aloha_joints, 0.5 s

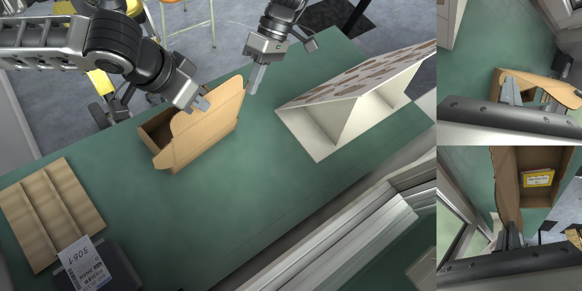R joints 112 25 -91 67 -60 73 -56, 560 -35 224, 21 54 -81, -95 -9 -30, 2. L joints 106 42 -91 87 108 -68 55, 548 119 151, 30 -46 -84, 8 -86 50, 0. Torso joints 219. Base. Camera 788 -218 663, -29 32 -90, 58 81 11
[1.851, 0.726, -1.583, 1.517, 1.879, -1.182, 0.961, 0.00, 1.963, 0.431, -1.581, 1.174, -1.042, 1.279, -0.974, 0.02, 0.219, 0.000, 0.000, 0.000]

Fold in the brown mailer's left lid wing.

[1.935, 0.713, -1.670, 1.799, 1.589, -1.043, 1.356, 0.00, 1.955, 0.431, -1.591, 1.181, -1.059, 1.260, -0.964, 0.00, 0.219, 0.000, 0.000, 0.000]
